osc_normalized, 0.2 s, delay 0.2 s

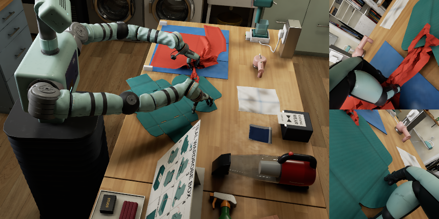R 647 83 913, 2 2 -100, 79 61 3, 81, tips 14 -8 103, 18 89 104, 3 90 105. L 631 410 921, 15 10 -98, -98 14 -14, 0, tips 26 -28 102, 18 -37 104, 5 -30 101. Base. Camera 476 -1103 1966, 0 74 -67, 100 2 2

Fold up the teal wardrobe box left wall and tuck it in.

[0.000, 0.000, 0.000, 0.000, 0.000, 0.000, -0.74, 0.000, 0.000, 0.000, 0.000, 0.000, 0.000, -0.003, -0.006, -0.003, 0.005, 0.003, -0.005, 0.000, 0.000, 0.000, 1.00, 0.000, 0.000, 0.000, 0.000, 0.000, 0.000, 0.000, 0.000, 0.000, 0.000, 0.000, 0.000]
